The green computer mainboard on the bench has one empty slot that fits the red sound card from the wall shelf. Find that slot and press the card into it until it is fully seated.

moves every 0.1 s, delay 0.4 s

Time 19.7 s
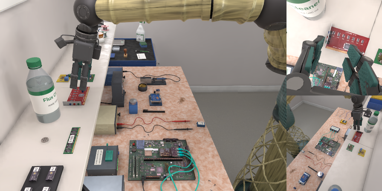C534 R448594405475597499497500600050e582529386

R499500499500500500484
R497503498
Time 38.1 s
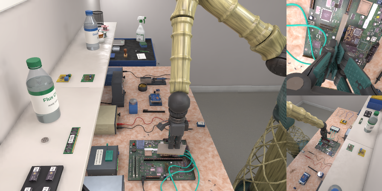C534 R538682418504600500499500600002e551531493

R500511500
R501508499500500500500
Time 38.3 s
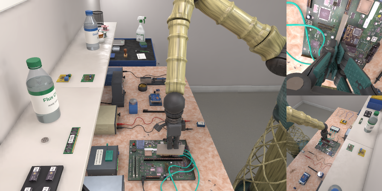C534 R536685420510599499499501600002e549537498

R501506499
R501505500
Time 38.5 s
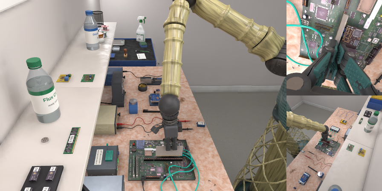C534 R535688420513599498500502600002e547540499

R501504500
R501502500
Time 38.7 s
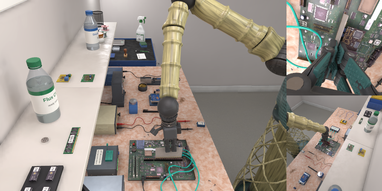C534 R535690420513599498500502600002e546541498

R501501500
R501501501
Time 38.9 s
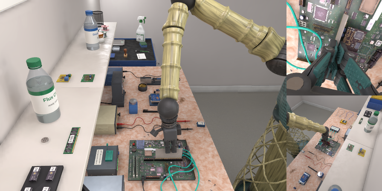C534 R536692420513599498500502600002e546542497

hold
R500501502
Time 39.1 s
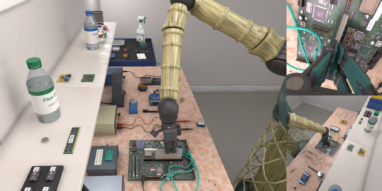C534 R536692420512599498500502600002e546542497

hold
R501501501
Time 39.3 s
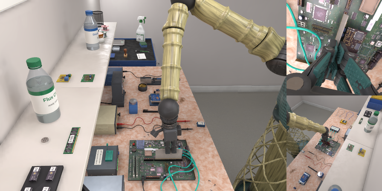C534 R536692420512599498499502600002e546542497

R501501501
R501501502
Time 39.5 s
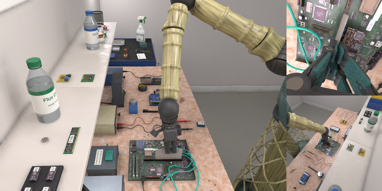C534 R535692421512599498499503600002e546542497

R501501502501500499500
R501502501501499500500
R501502500
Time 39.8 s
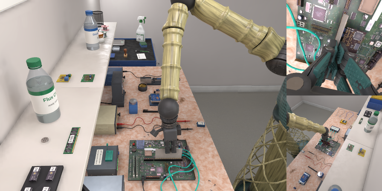C534 R535692421512599498499503600002e546542498

R502501499500500501500
R502501499500500502500
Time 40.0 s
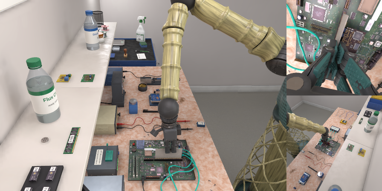C534 R536692421512599498499502600002e546542498

R502502499500500503500
hold
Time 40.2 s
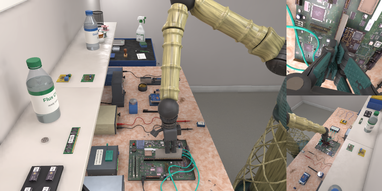C534 R536693421512599498499502600002e546542497

hold
R500499499
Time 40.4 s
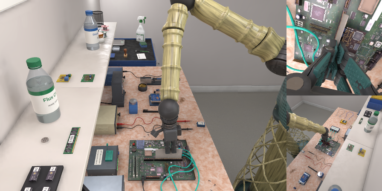C534 R536693421511599498499502600002e546542496

hold
hold
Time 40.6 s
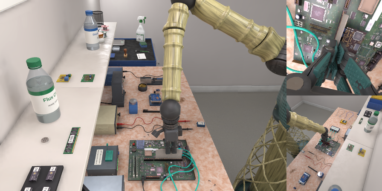C534 R536694421509600498499502600002e546541494

hold
R500500499
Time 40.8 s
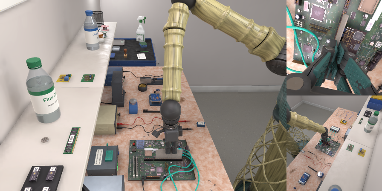C534 R536694421509600498499502600002e546541494

R500503499
R500505499
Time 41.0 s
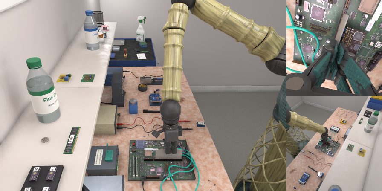C534 R536694421509600499499502600002e546541494

R500508500500500499500
R500510500
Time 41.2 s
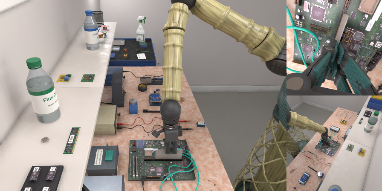C534 R536694421509600499499501600002e545541494

R500513500
R501515500499500499500
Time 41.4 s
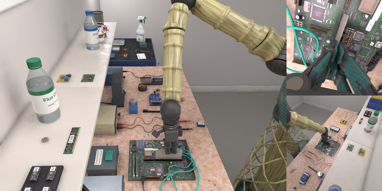C534 R536694421509600499499501600002e545541494

R500517500
R500519500
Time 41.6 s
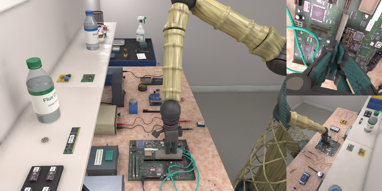C534 R536694421510600499499501600002e545541494

R499501500
hold
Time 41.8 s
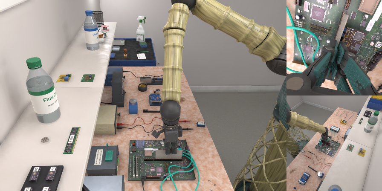C534 R536694421510600499499501600002e545542494

hold
hold
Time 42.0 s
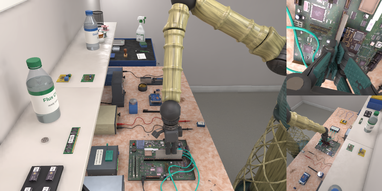C534 R536694421510600499499501600002e545542494

R501501499
hold
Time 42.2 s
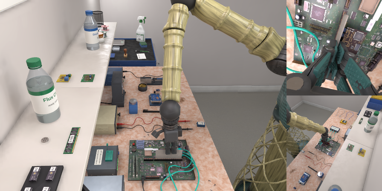C534 R536694421510599499499501600002e545542495

R502500500
R502499500
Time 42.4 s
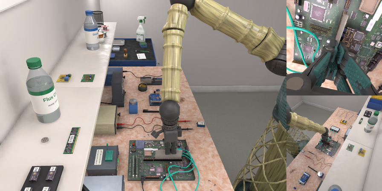C534 R536694421510599499499501600002e545542495

R502498500
hold
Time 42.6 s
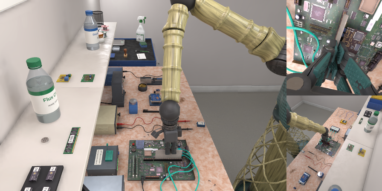C534 R536694421510599499499501600002e545542495

hold
hold
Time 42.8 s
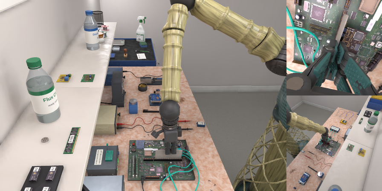C534 R536694421510599499499501600002e545542495

R501499500500500500500
hold
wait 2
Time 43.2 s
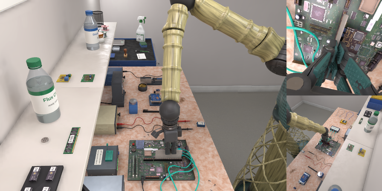C534 R536694421510599499499501600002e545542495

hold
hold
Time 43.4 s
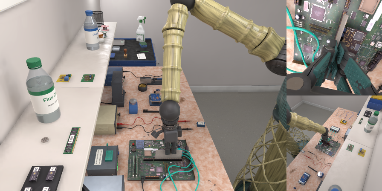C534 R536694421510599499499501600002e545542495

hold
hold
R501499500500500500524
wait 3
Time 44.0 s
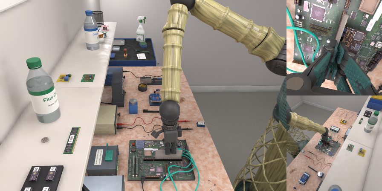C534 R536694421510599499499501600002e545542495

R500498500
R501491500
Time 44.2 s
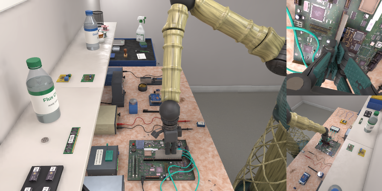C534 R536694421510599499499501600019e545542495

R502483500499499499500
R501474500
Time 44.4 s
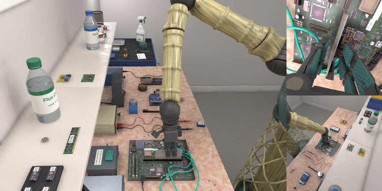C534 R536694421510599499499501600030e545542495

R500468500500500500500
R500466499e514481512
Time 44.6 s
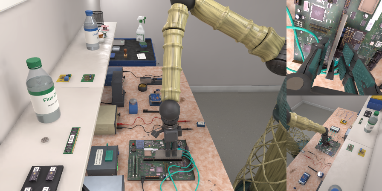C534 R536692421510599499499501600030e546541496

R501468499
R501473500
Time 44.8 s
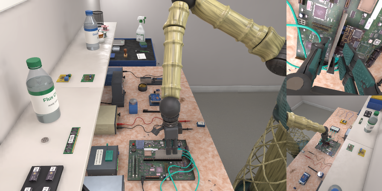C534 R536687421511599498498502600030e548540501

R501482500
R500491500
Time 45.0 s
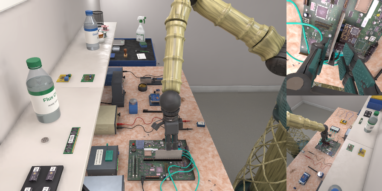C534 R536680421511599498499503600030e551536504

hold
hold
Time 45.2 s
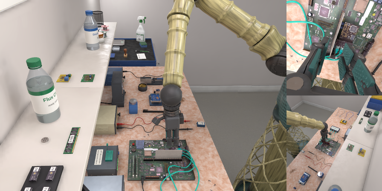C534 R536673421510599498498502600030e554533507

hold
hold
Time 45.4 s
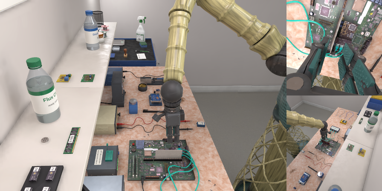C534 R536671421511599498499502600030e555532508

hold
hold
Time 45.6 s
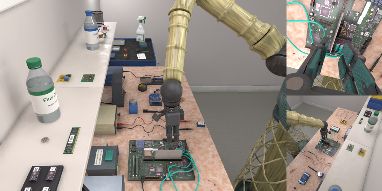C534 R536671421511599498499502600030e555532508

hold
hold
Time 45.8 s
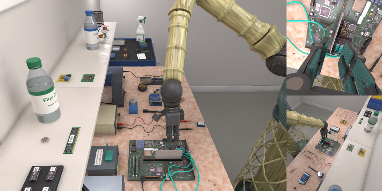C534 R536671421511599498499502600030e555532508

hold
hold
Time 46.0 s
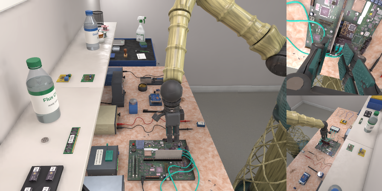C534 R536671421511599498499502600030e555532508

hold
hold
